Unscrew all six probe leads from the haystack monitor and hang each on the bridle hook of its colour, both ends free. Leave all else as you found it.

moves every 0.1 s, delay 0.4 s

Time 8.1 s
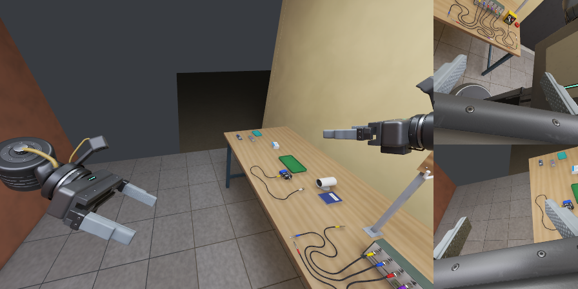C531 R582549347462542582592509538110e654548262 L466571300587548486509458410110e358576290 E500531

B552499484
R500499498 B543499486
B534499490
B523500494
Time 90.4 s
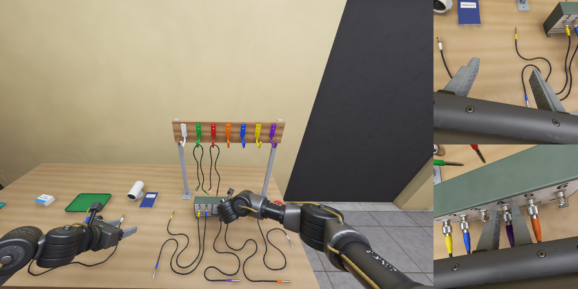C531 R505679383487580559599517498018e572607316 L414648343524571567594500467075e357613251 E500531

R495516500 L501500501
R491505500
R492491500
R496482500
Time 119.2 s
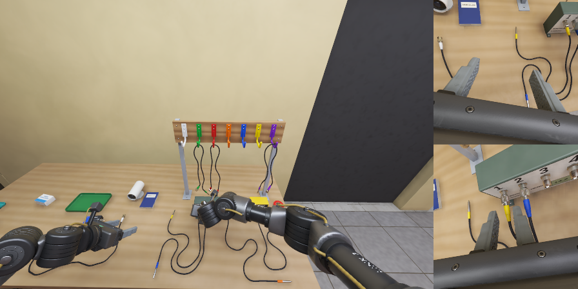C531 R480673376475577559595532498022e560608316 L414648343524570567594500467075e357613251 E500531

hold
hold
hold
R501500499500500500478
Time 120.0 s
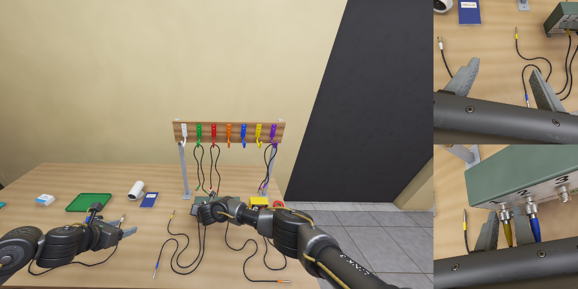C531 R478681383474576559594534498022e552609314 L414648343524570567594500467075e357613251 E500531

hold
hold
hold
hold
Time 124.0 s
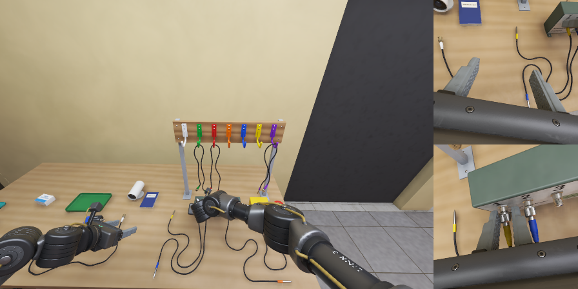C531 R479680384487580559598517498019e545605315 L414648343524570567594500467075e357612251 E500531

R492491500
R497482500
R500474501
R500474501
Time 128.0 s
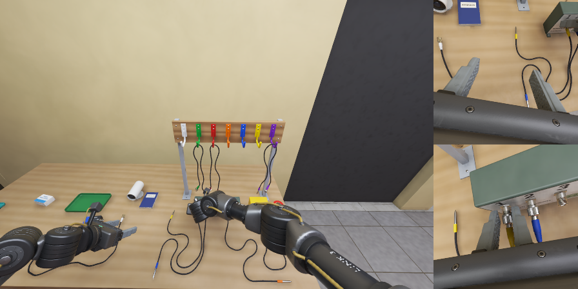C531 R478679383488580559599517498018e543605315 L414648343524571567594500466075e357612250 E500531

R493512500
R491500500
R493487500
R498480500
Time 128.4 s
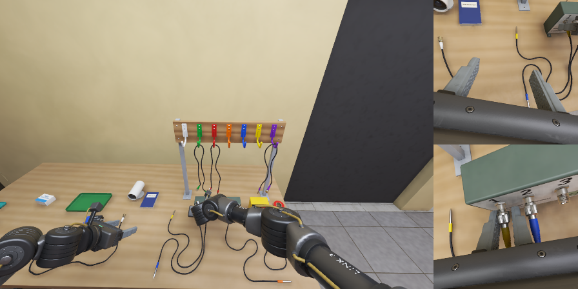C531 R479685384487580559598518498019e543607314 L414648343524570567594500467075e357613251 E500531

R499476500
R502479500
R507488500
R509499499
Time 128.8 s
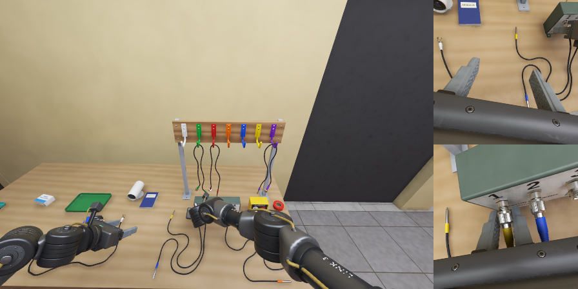C531 R476686384488580559599517498020e538607312 L414648343524571567594500467075e357613251 E500531

R507512500
R501519500
R500524500
R498520500
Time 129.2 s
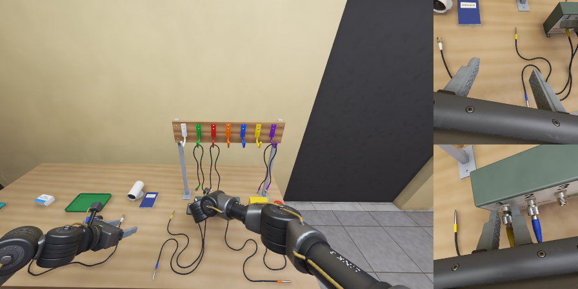C531 R478679384488580559599517498018e543605315 L414648343524571567594500466075e357613251 E500531

R493512500
R491499500
R493487499
R497481500
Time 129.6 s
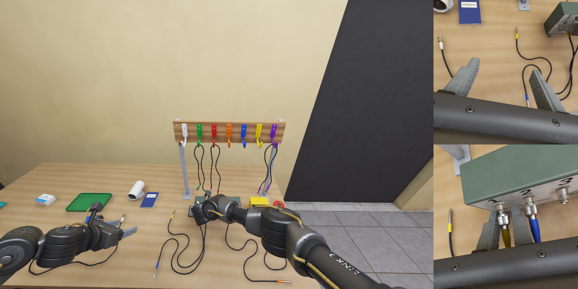C531 R479685384487580559598518498019e542607314 L414648343524570567594500467075e357613251 E500531

R498483500
R499488500
R501495499
R503498499
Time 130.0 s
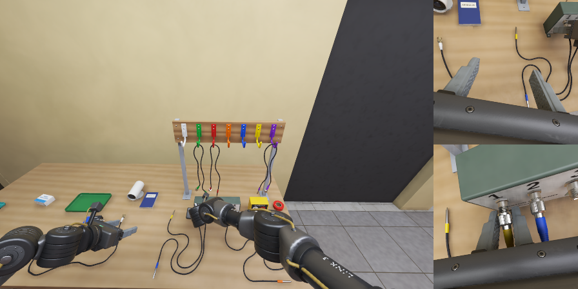C531 R476686384488580559599517498020e538607312 L414648343524571567594500467075e357613251 E500531

hold
hold
hold
R500500500500500500482
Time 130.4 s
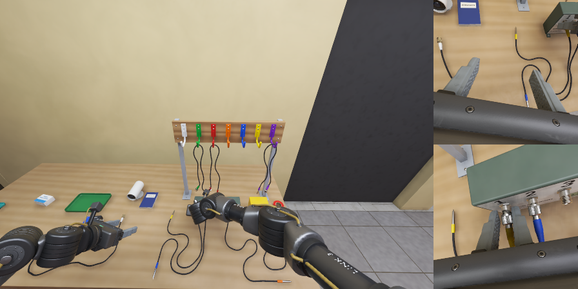C531 R477682384488580559599517498019e541606314 L414648343524571567594500467075e357613251 E500531

hold
hold
hold
hold
hold
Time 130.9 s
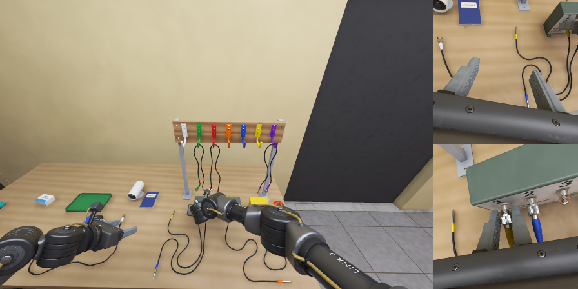C531 R478682384487580559599517498018e542606314 L414648343524571567594500467075e357613251 E500531

R500499499
R500499495
R500499494
R500499495
hold
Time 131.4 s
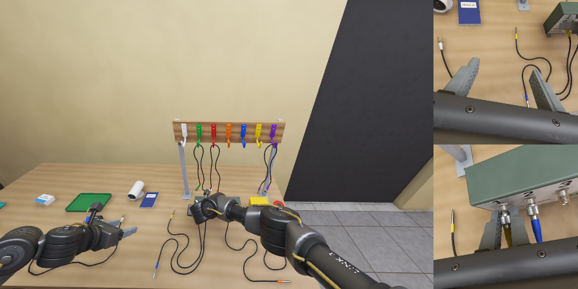C531 R478682384488580559599517498014e542606314 L414648343524571567594500467075e357613251 E500531

hold
L500500500
hold
hold
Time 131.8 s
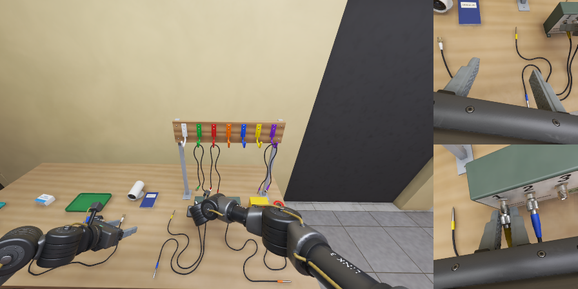C531 R478681382487580559599517498014e544606315 L414648343524570567594500466075e357613251 E500531

hold
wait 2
R501500492
R500497484500499500500
R499482475501494499500
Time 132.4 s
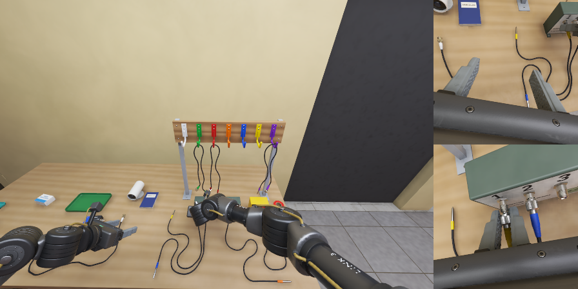C531 R478682382487580559599517498014e544606315 L414648343524570567594500467075e357613251 E500531

R498463472502489499500e528490511
R499449477503486498500
R499443485503485498500
R498440494504487499500
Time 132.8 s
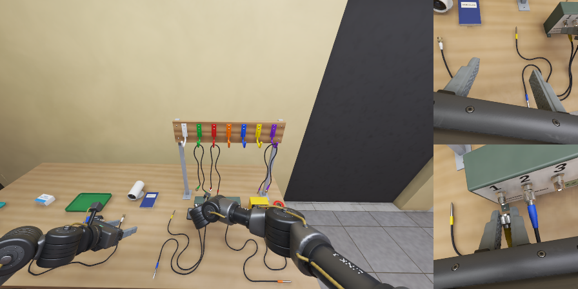C531 R478681378487580559599517499014e546607314 L414648343524571567594500466075e357613251 E500531

R497438500505489501500
R497437503506490503500
R497436504508490504500
R498437504509491505500
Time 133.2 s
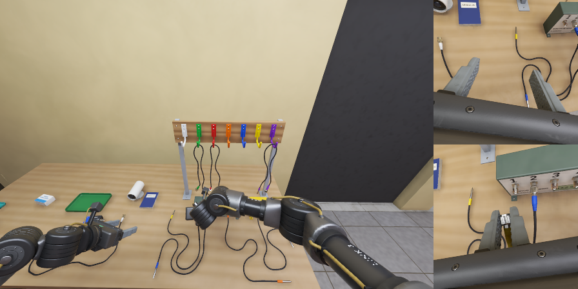C531 R477661370478577559597515518014e557602319 L414648343524570567594500466075e357613251 E500531

R498436505510491506500
R498436506510492507500
R497437506510493508500
R498437507510494508500
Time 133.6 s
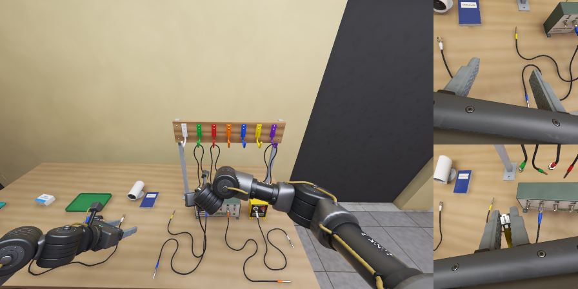C531 R476637370466570563593516532014e563592323 L414648343524570567594500466075e357613251 E500531

R498437507510494509500
R499436507510494509500
R500437507510495509500
R501437506510497509500
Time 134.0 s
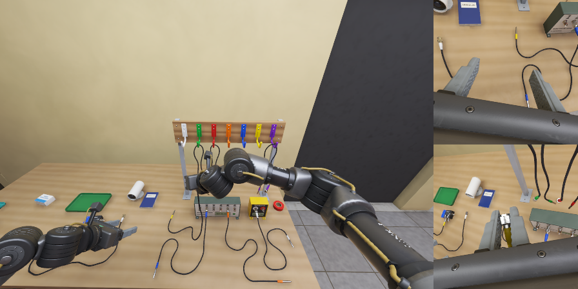C531 R475612373454558567588519544014e570583326 L414648343524570567594500466075e357613251 E500531

R501437506509498509500
R501441505507499508500
R501445505506499508500
R503448506505500507500
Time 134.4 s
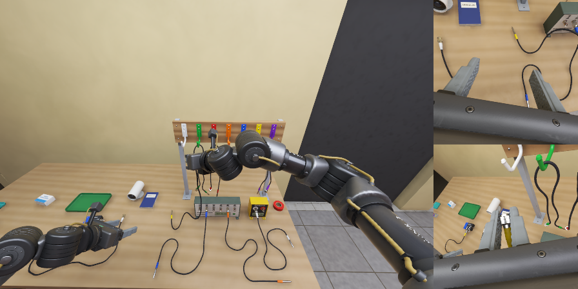C531 R475588375443543570582522553014e577574327 L414648343524570567594500466075e357613251 E500531

R504451506504501507500
R505451506504502508500
R505452507504502508500
R506452508504502508500
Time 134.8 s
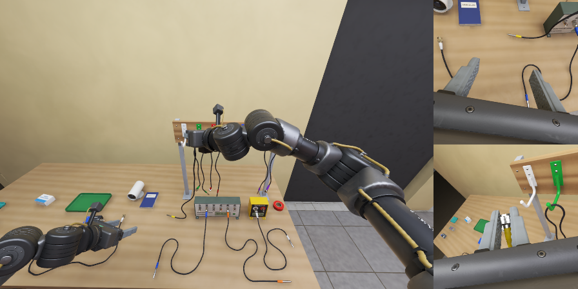C531 R476565377438529573578526556014e580566328 L414648343524570567594500467075e357613251 E500531

R507452508504503508500
R508452508504503508500
R510452509504504508500
R514454510504504507500
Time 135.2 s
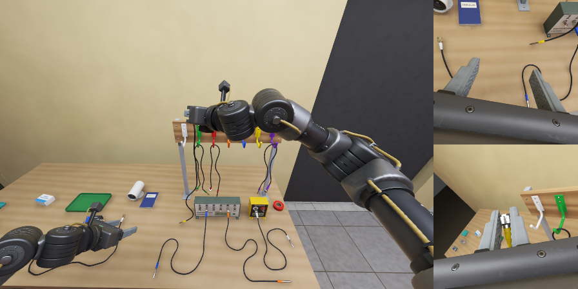C531 R477546380437519575577531556014e580559328 L414648343524570567594500467075e357613251 E500531

R519456509504505507500
R525459508504505506500
R531461507504505506500
R535465506504506505500
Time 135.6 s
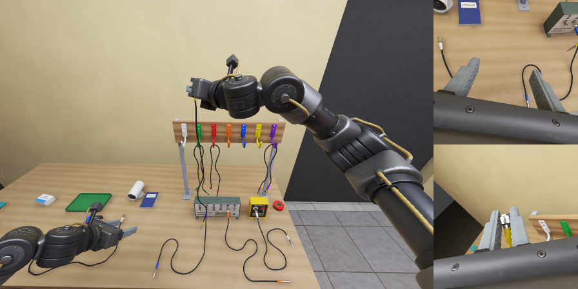C531 R481527384439508579576536555014e580552328 L414648343524570567594500467075e357613251 E500531

R538469505503506505500
R537475504503506504500
R537479504502506503500
R536484504501506502500
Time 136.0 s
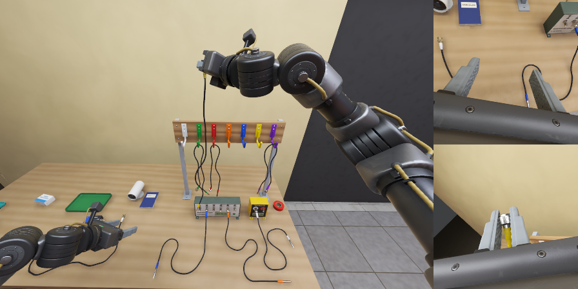C531 R491511387444499583576539552014e584546326 L414648343524570567594500466075e357613251 E500531

R535487503501506502500
R534490502501506501500
R534492501501506501500
R533494501501506501500
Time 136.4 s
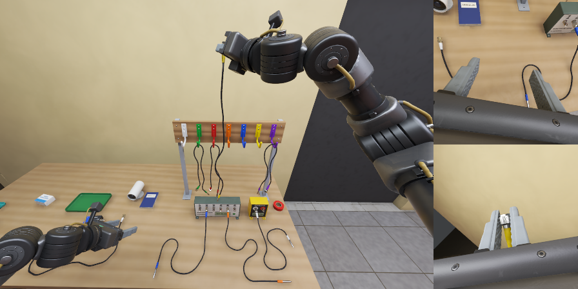C531 R505502388451494587578541547014e592543324 L414648343524570567594500466075e357613251 E500531

R532497501501506500500
R526498501500505500500
R523499501500505500500
R519500500500505500500
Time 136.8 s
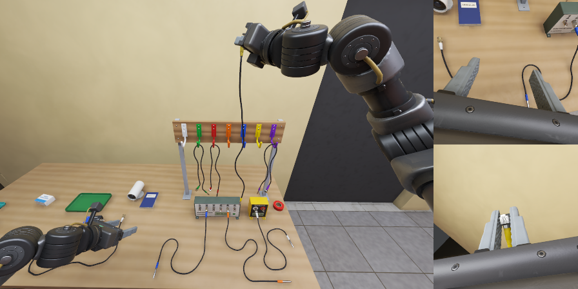C531 R519498389459492591581542541014e599541321 L414648343524570567594500466075e357613251 E500531

R518500500500506500500
R511499500
R505499500
hold
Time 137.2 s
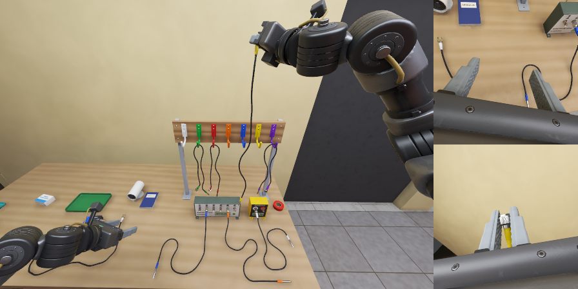C531 R529497389465491593584542535014e605541318 L414648343524571567594500466075e357613251 E500531

hold
hold
hold
R500500499
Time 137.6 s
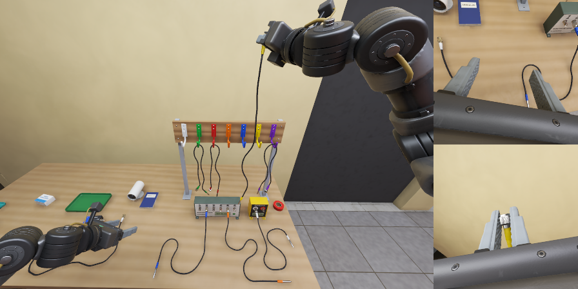C531 R533497389469491595585542532014e606540317 L414648343524570567594500467075e357613251 E500531

hold
hold
hold
hold
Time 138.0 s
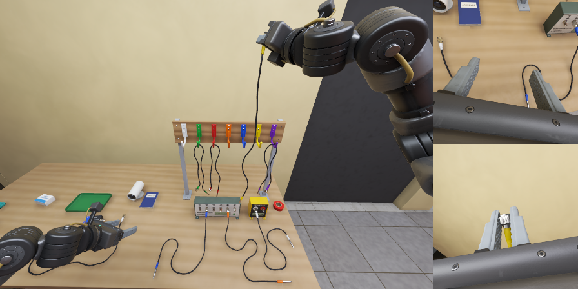C531 R533497389469491595585542532014e606540317 L414648343524571567594500467075e357613251 E500531

hold
hold
hold
hold
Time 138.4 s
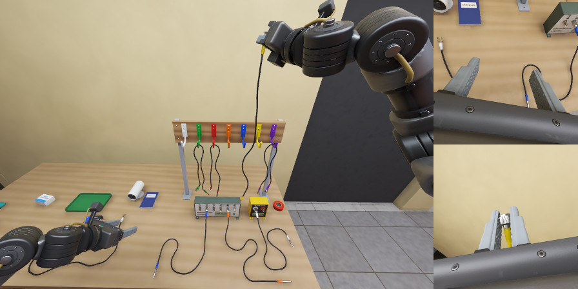C531 R533497389469491595585542532014e607540317 L414648343524570567594500467075e357613251 E500531

R507500514
R513500528
R515501539
R513500542
R507500543
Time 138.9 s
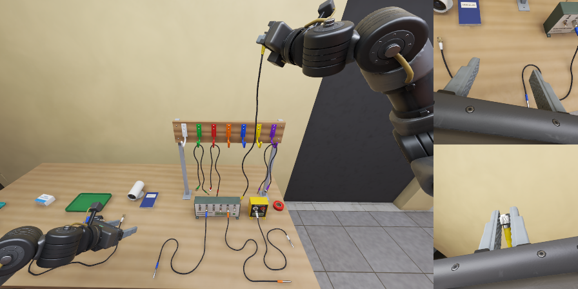C531 R533497389469491595585542532014e607540317 L414648343524570567594500467075e357613251 E500531

R502500543
R500500542
R503500542
R514501540500501500500
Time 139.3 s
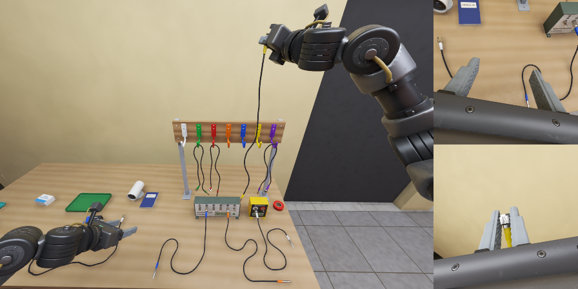C531 R538497404469492595585542531014e606543318 L414648343524571567594500467075e357613250 E500531

R526505535500503500500
R539514525500507500500
R546523516499511499500
R549532510498512501500
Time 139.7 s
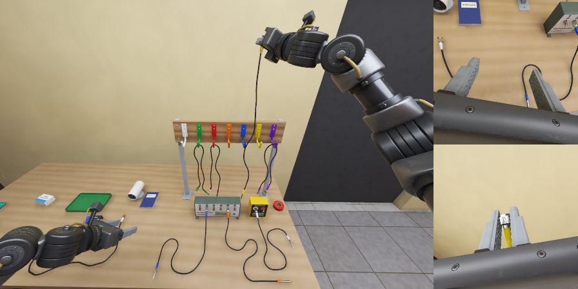C531 R540498421469492595585542532014e600543321 L414648343524570567594500467075e357613251 E500531

R545537506497510503500
R541543504496507505500
R536545502496506506500
R532548499495504506500
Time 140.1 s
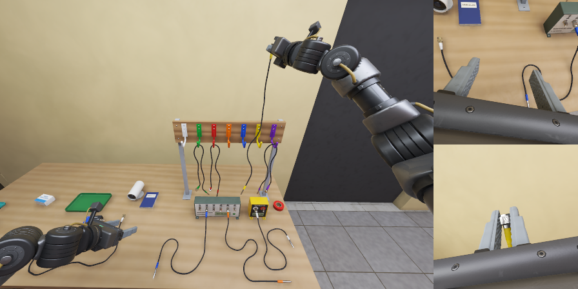C531 R555504431479493597588541522014e601544321 L414648343524570567594500466075e357613251 E500531

R527547496495504506500
R517531496497502504500
R506513498
hold
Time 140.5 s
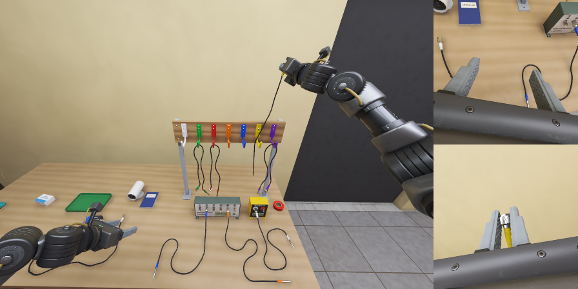C531 R570521432489497599587548511014e610554318 L414648343524571567594500466075e357613251 E500531

hold
hold
hold
hold
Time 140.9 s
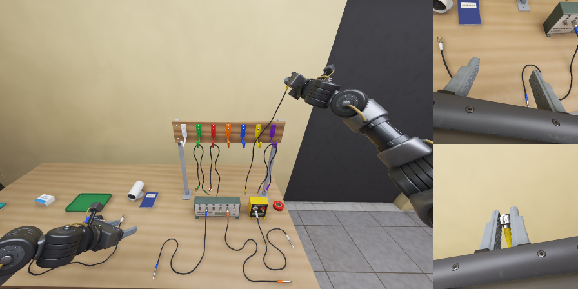C531 R576532431492500600585553507014e615562315 L414648343524571567594500466075e357613251 E500531

hold
hold
hold
hold
